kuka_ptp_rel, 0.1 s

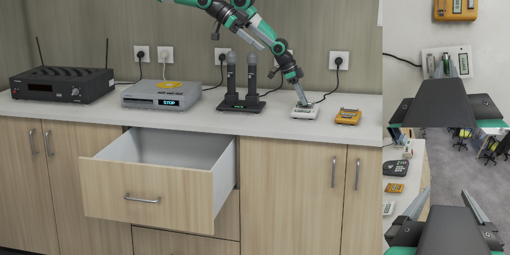R joints -2 -57 139 -3 -26 4, 191 -200 606, 83 0 -56, 0 -100 0, 80. L joints 9 -15 62 0 -21 1, 203 231 298, 43 7 -90, 15 -99 0, 13. Torso joints 583. Base. Camera 749 -1731 916, -45 83 -34, 88 47 -4

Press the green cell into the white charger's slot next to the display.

L: PTP_REL {A1 -0.02, A2 0.37, A3 -1.01, A4 -0.05, A5 0.64, A6 0.07}
L: GRIP(0.5)
